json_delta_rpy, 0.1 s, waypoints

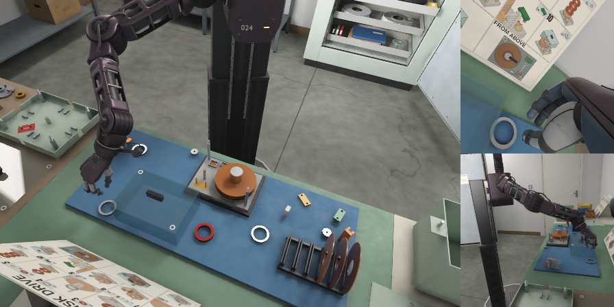R 492 -479 111, -5 -5 -100, 68 -73 0, 13, tips 12 27 104, 20 52 105, 5 52 105, -9 34 55, -18 33 50. Base. Camera 1006 -228 799, -66 13 -74, 14 99 5

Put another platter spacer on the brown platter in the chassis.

{"arm": {"position": {"x": 7.7, "y": -10.2, "z": -41.5}, "rotation": {"roll": 2.5, "pitch": -2.2, "yaw": -7.1}, "thumb": {"thumb_x": 0.0, "thumb_y": -0.2, "thumb_z": 0.0}, "index": {"index_x": -1.0, "index_y": 0.0, "index_z": 0.0}, "middle": {"middle_x": -0.6, "middle_y": -0.3, "middle_z": -0.5}, "ring": {"ring_x": -0.1, "ring_y": 0.1, "ring_z": 0.0}, "little": {"little_x": 0.3, "little_y": 0.0, "little_z": 0.1}}, "base": {"forward": -0.1, "left": -0.2, "turn_left": 0.0}}
